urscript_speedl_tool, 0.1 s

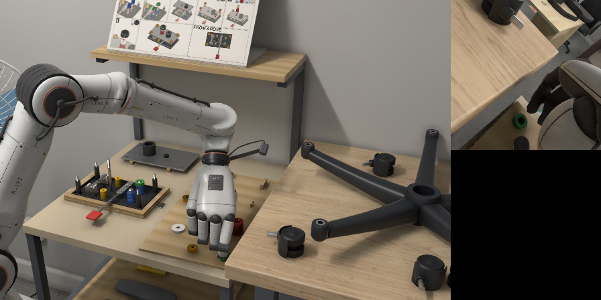R -1 759 1037, 0 100 -3, -4 -3 -100, 25, tips 24 34 154, 24 99 156, 8 62 106, -14 57 94, -30 55 84. Base. Camera 785, 0 44 90, 100 -1 0

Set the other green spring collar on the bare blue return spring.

speedl(in_tool([0.002, 0.018, -0.001, 0.00, 0.00, 0.00]), a=5)
rq_move(213)
set_thumb([0.000, 0.016, 0.000])
set_index([0.000, 0.000, 0.000])
set_middle([0.000, 0.000, 0.000])
set_ring([0.000, 0.000, 0.000])
set_little([0.000, 0.000, 0.000])
set_base([0.000, 0.000, 0.00])
